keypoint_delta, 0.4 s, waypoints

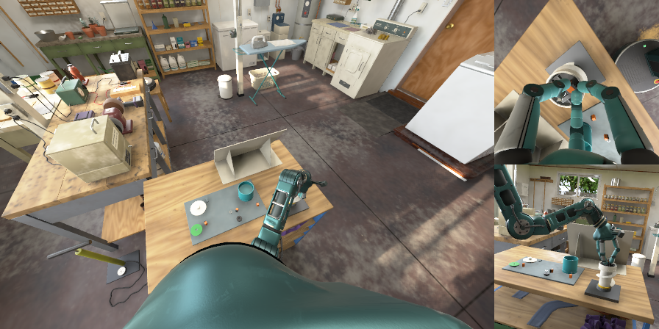R 247 699 392, 19 98 8, -70 20 -68, 9, tips 0 -21 153, 9 5 153, -6 4 152. Base. Camera 1713, 0 78 63, 100 0 0

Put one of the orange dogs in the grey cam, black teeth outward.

R515501506469509482481501494t500510495i499500500m505497497 B500500500
